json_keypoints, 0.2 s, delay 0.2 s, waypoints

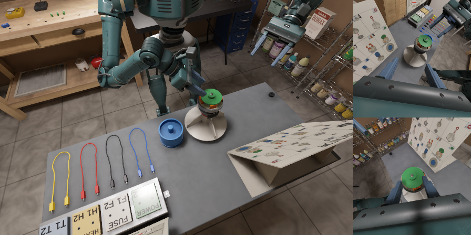R 446 -42 268, 27 69 -67, 93 -38 -1, 52. L 442 197 316, 27 -69 -67, -90 -42 6, 70. Base. Camera 792 -253 676, -53 17 -83, 35 94 -3
{"right": {"points": [412.8, -124.4, 348.8, 412.4, -28.2, 268.6, 478.8, -55.1, 268.0]}, "left": {"points": [408.6, 279.7, 396.4, 400.8, 178.0, 318.7, 482.2, 216.2, 312.9]}, "base": [0.0, 0.0, 0.000]}

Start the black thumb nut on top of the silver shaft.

{"right": {"points": [400.2, -161.3, 378.4, 390.1, -62.1, 297.5, 474.9, -96.7, 296.3]}, "left": {"points": [424.0, 306.3, 371.0, 422.3, 213.6, 284.0, 493.1, 258.2, 275.7]}, "base": [-0.6, 0.2, 0.000]}
